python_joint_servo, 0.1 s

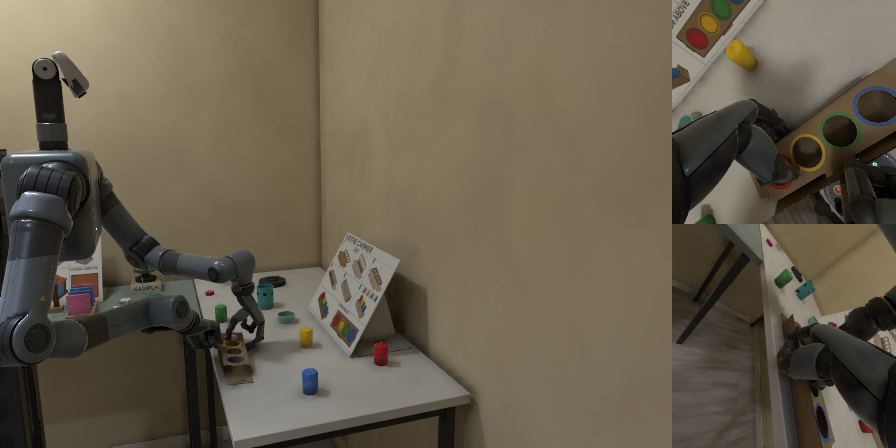R joints -15 33 -47 119 2 -39 -7, 377 -58 20, 27 -2 -96, 54 83 13, 0, tips 35 78 94, 29 109 120, 6 41 65, -13 37 59. L joints 28 13 -52 88 25 -90 51, 466 -3 31, -51 7 -85, -85 8 52, 47, tips 17 -16 124, 26 -79 124, 6 -79 125, -13 -40 67. Torso joints 736. Base. Camera 233 -1392 622, 35 92 -18, 93 -36 -1
right.servo_j([-0.266, 0.573, -0.818, 2.080, 0.028, -0.673, -0.124])
right.gripper.move(0.000)
right.move_thumb(0.035, 0.078, 0.094)
right.move_index(0.029, 0.109, 0.120)
right.move_middle(0.006, 0.041, 0.065)
right.move_ring(-0.013, 0.037, 0.059)
left.servo_j([0.485, 0.235, -0.905, 1.531, 0.434, -1.573, 0.895])
left.gripper.move(0.047)
left.move_thumb(0.017, -0.016, 0.124)
left.move_index(0.026, -0.079, 0.124)
left.move_middle(0.006, -0.079, 0.125)
left.move_ring(-0.013, -0.040, 0.067)
torso.move(0.736)
base.move(0.000, 0.000, 0.000)

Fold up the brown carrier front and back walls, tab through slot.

right.servo_j([-0.259, 0.569, -0.815, 2.076, 0.035, -0.678, -0.118])
right.move_thumb(0.035, 0.077, 0.094)
right.move_index(0.029, 0.111, 0.120)
right.move_middle(0.006, 0.040, 0.065)
right.move_ring(-0.013, 0.038, 0.059)
left.servo_j([0.482, 0.235, -0.906, 1.530, 0.437, -1.574, 0.895])
left.gripper.move(0.043)
left.move_index(0.027, -0.076, 0.124)
left.move_middle(0.006, -0.075, 0.124)
